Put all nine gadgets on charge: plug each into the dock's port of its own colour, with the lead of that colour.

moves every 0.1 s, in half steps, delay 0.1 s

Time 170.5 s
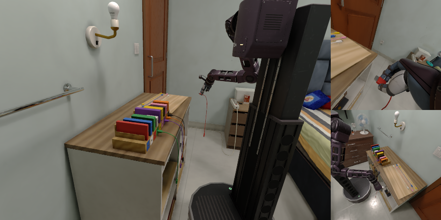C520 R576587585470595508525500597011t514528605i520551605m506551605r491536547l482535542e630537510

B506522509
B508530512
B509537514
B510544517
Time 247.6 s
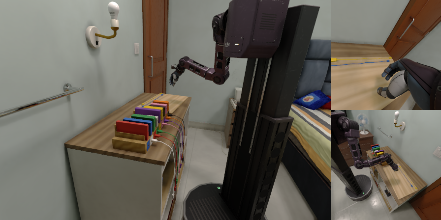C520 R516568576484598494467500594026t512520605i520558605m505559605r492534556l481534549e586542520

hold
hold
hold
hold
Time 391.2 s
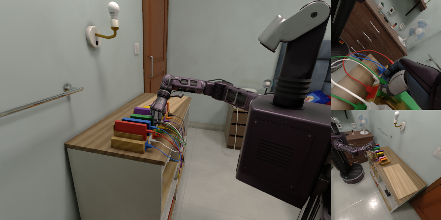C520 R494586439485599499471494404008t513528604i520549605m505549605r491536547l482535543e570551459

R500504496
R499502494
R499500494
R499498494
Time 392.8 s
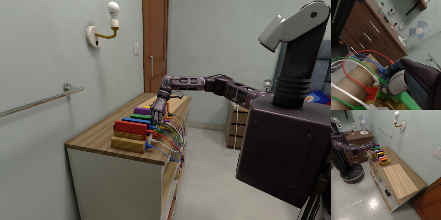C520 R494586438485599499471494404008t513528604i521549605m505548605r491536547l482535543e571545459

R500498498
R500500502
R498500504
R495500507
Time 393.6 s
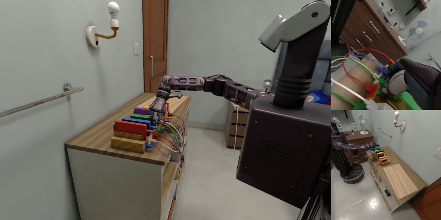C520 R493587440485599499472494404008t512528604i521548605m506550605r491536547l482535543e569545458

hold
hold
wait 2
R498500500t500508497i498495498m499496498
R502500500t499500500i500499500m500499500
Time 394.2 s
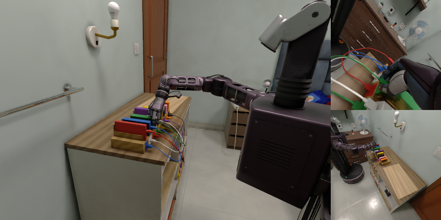C520 R492586440485599499472494404008t512529604i521549605m506550605r491536547l482535543e568545458

Rt500498500i500502500m500502500
R500498500t500496500i501504500m500504500
R502490498t500494500i500507500m500506500r500500501l500500501
R504480498t500496500i499507499r500498505l500498504e506480499
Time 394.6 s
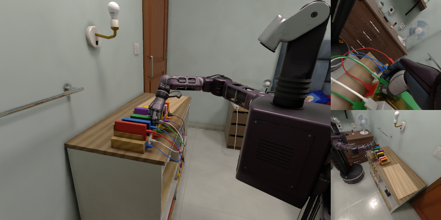C520 R492586440485599499471494404014t512526604i521552606m506553605r491536547l482535543e569545458

R505460495503500512500i499504500m500502500r500499504l500499503e521466504
R507444495507500523500i499501500l501498504
R511434495510500533500r500500502l500500502
R513438494509500537500
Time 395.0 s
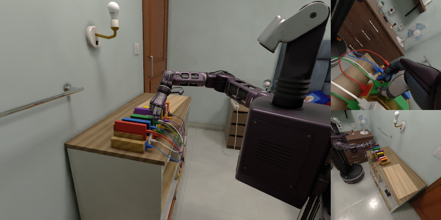C520 R493579440477597501472495404022t512523604i520557605m506556605r492534551l482534546e573540459

R519460490499500526500r500500502l500500501
R526486485485500510500r500500502l500500501
R543500477468500502500
R565502468456502501500r500500502l501500501
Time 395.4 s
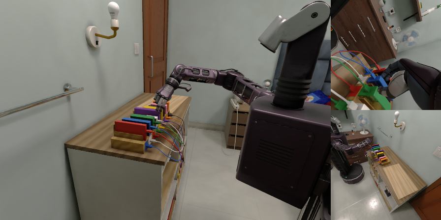C520 R497570438459591501473488404021t512522604i520557606m506556605r492534553l481534548e584539461

R584500460446502501500
R589500455439502497500
R591502455437502496500l500499501
R589504453439504493500
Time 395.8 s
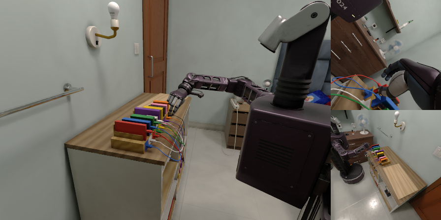C520 R516570428459583463471449419021t512522604i520556606m506556605r492534555l482534549e606551463

R585508455440504489500
R580518458440506485500
R566534464440508483500
R549552472442510483500
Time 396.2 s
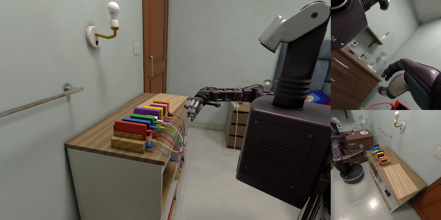C520 R532571419461565435464424445021t512522604i520556606m506556605r492534555l482533550e620557459

R530574482445512480500
R515590490447514478500
R507602493449516476500
R503606494452518474500
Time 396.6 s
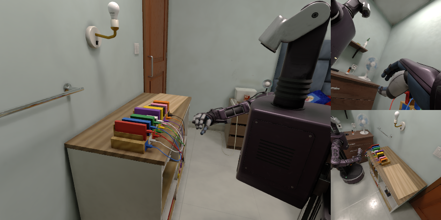C520 R540585415462539416449415484021t512522604i520556606m506556605r492534555l482533550e627564456

R503606494454522473500
R503608494456526473500
R503608496458530471500
R503608496460534471500
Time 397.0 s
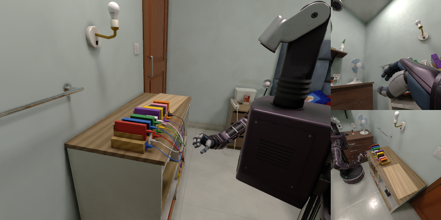C520 R540607414453516413434428523021t512522604i520556606m506556605r492534555l482533550e624577453

R502604498462540470500e495558472
R500602502464544472500
R499602506467546474500
R497602510467550474500
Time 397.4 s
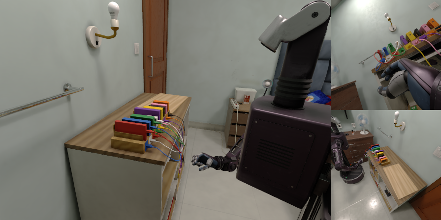C520 R540630414432504427434455560021t512522604i520556606m506556605r492534555l482533550e623590447

R498600514469556476500
R496596517471558479500
R494594515472560483500
R490592513472562485500e488572415
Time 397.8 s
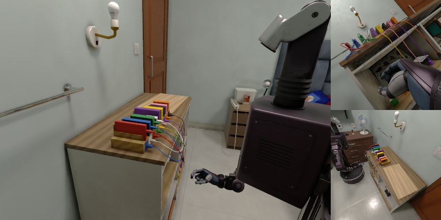C520 R539652418409504458458483589021t512522604i520556606m506556605r492534555l482533550e623605435

R483588512474562489500e480572400
R477588513477560493500e464568389
R471584514481550496500
R467574514486538498500
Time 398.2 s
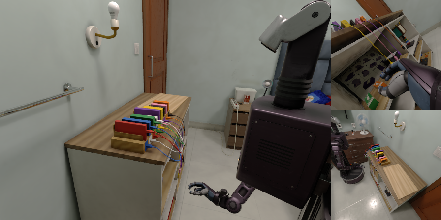C520 R536674422400508505505505600021t512522604i520556606m506556605r492534555l482533550e614623410

R471552512492522499500
R479530507
R488514503
R494504501
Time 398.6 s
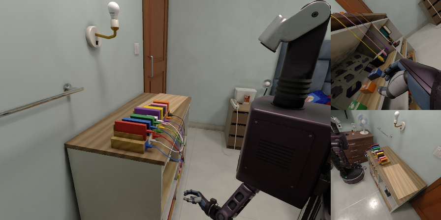C520 R531684425402508518518510598021t512522604i520556606m506556605r492534555l482533550e605626403

hold
hold
hold
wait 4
R498500502 B501496500
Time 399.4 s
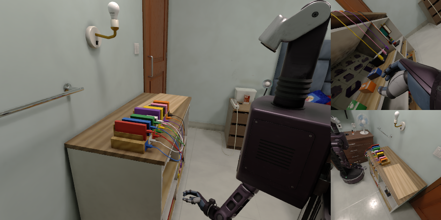C520 R531685425402509518518510598021t512522604i520556606m506556605r492534555l482533550e604626403

B504485502
R500500502 B508470504
B511457505
B513451505
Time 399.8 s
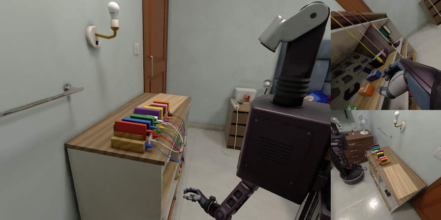C520 R532684430402509517518510598021t512522604i520556606m506556605r492534555l482533550e606626409

B512452505
B510461504
B506475503
B503491501
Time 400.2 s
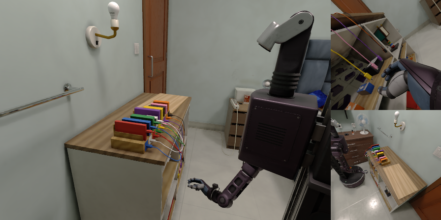C520 R541685449402509516516510598021t512522604i520556606m506556605r492534555l482533550e614626429

hold
hold
hold
hold
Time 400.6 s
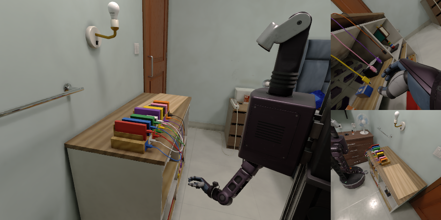C520 R541684451402509515516510598021t512522604i520556606m506556605r492534555l482533550e615626431

hold
hold
R479486507506504497500t501497500i500503500m500503500
R457472513511510495500
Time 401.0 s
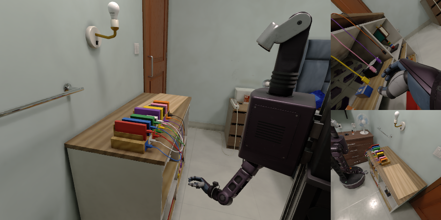C520 R541685451402509515516510598021t512522604i520556606m506556605r492534555l482533550e615626431

R450466516513512492500
R451468514511512493500t500499500e480504488
R457482511e476504487
R467496508
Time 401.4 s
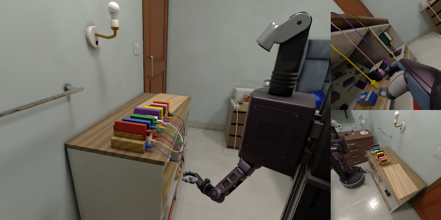C520 R530678455404512525525500597027t513520604i520559606m506559605r492534555l482533550e610627429

R477502507502500500500
R484502502
R492500501
R496500500
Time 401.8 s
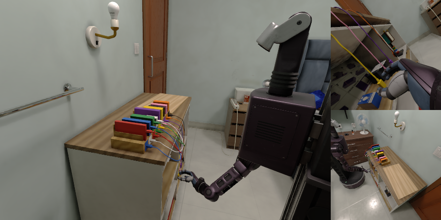C520 R526678456404512525525499597027t513520604i520559606m506559605r492534555l482533550e606627429

hold
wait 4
R498500498t500504500i500494500m500495500
R496500497
Rt500504500i500494500m500495500
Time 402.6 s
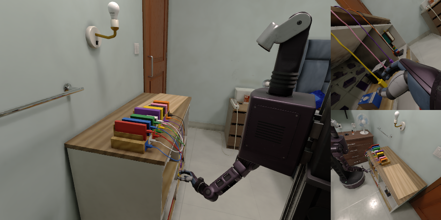C520 R526678456404512525525500597026t513520604i520559606m506558605r492534555l482533550e606627429

Rt500504500i500494500m500495500
Ri500494500m500495500
Rt500503500i500494500m500495500
Rt500504501i500493500m500494500
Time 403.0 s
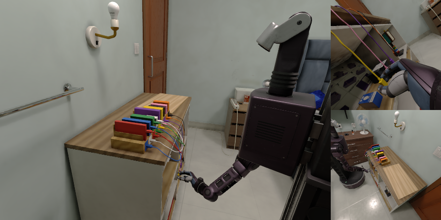C520 R525678456404512525525500597013t513525604i520551606m506552605r492534555l482533550e605627428

Rt500499500m500494500
Rt500502499i499497499m500499499
Rt501508497i499496498m499498498
Rt501515495i499496497m499497497r500500498l501500498
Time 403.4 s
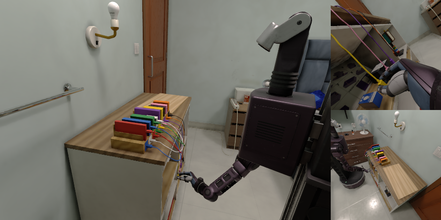C520 R525678456404512525525500597011t513523605i520546606m506547606r492534555l482533550e605627428

Rt502516495i499494497m499495497
Rt502517495i498492497m500494497r500500498
R508494497t502517495i497491497m500492497r500500498l501500498
R518488496502496500500t502517494r500500498
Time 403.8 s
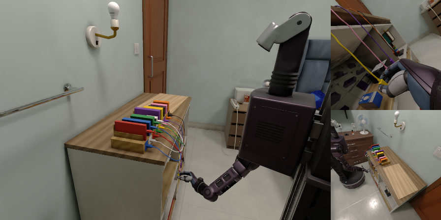C520 R525678456404512525525500597008t513526604i521547605m505548605r492534553l482533548e605627428

R535476492506486497500t502517494i498490496r500500498l500500498
R549462490510472497500m499492496r500500498l500500498
R553452488516454496500
R547448486520442498500r500500498l500501498
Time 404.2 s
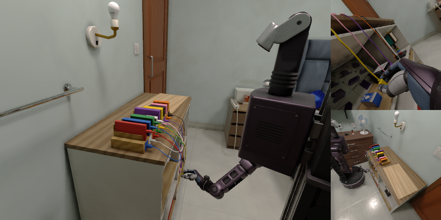C520 R532673454402513515515496599008t513527604i520546606m506548605r492534551l482533546e618625434

R541444487524436501500
R533438488527436503500
R525434487527436507500t502518494r500501498l500501499
R518430484529436511500e508434582
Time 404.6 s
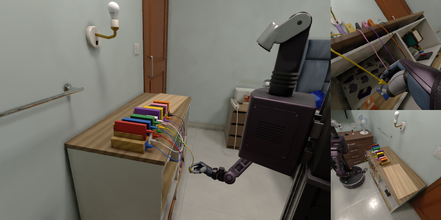C520 R542659450406515469466477591008t513527604i521546606m506548605r492534549l482534544e634610457

R512424482534438514500e497432577
R510420481534442516500
R508416481536444518500
R506414481539446519500
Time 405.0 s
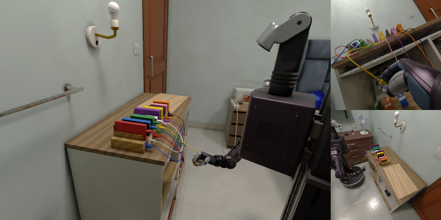C520 R546645445423518438438456565008t513526604i521546606m506548605r492535548l482534543e634599468

R502414486541450521500r499501499l500501499
R501412488543454521500
R497410490545460521500
R493410493547464521500
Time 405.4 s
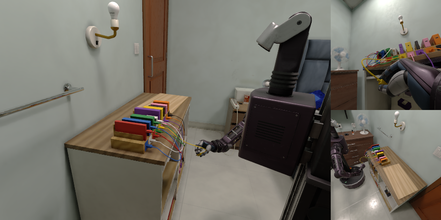C520 R548627441446530421430433523008t513526604i521546606m506548605r491536547l482535543e633586478

R490410497547466519500
R488408499546470517500
R488408497546474515500
R488410497546474515500
